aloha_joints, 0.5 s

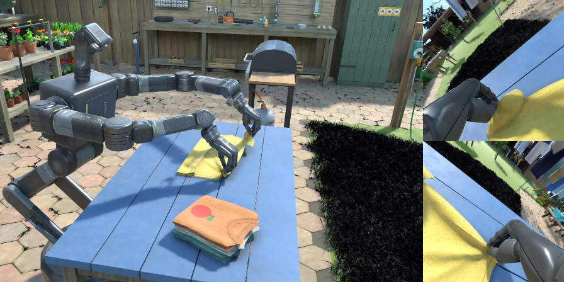R joints 99 5 -89 59 -119 65 -128, 688 32 39, 0 0 -100, 99 14 -1, 0, tips 16 41 125, 22 52 126, 5 50 126, -12 47 122, -28 49 109. L joints 100 45 -84 71 65 -66 39, 693 329 71, -1 0 -100, -99 -15 1, 0, tips 17 -53 119, 21 -60 126, 3 -52 123, -13 -51 121, -28 -52 109. Torso joints 172. Base. Camera 1068 -1118 708, -33 85 -42, 93 37 2
[1.742, 0.787, -1.464, 1.248, 1.142, -1.146, 0.676, 0.00, 0.017, -0.053, 0.119, 0.021, -0.060, 0.126, 0.003, -0.052, 0.123, -0.013, -0.051, 0.121, -0.028, -0.052, 0.109, 1.734, 0.087, -1.556, 1.027, -2.085, 1.142, -2.236, 0.00, 0.016, 0.041, 0.125, 0.022, 0.052, 0.126, 0.005, 0.050, 0.126, -0.012, 0.047, 0.122, -0.028, 0.049, 0.109, 0.172, 0.000, 0.000, 0.000]

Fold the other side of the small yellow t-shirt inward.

[1.790, 0.865, -1.484, 1.407, 1.150, -1.196, 0.743, 0.00, 0.021, -0.077, 0.103, 0.020, -0.033, 0.114, 0.005, -0.044, 0.119, -0.013, -0.051, 0.121, -0.028, -0.052, 0.109, 1.744, 0.115, -1.557, 1.094, -2.094, 1.157, -2.206, 0.00, 0.022, 0.084, 0.099, 0.018, 0.026, 0.112, 0.005, 0.037, 0.118, -0.012, 0.048, 0.122, -0.028, 0.049, 0.109, 0.172, 0.000, 0.000, 0.000]
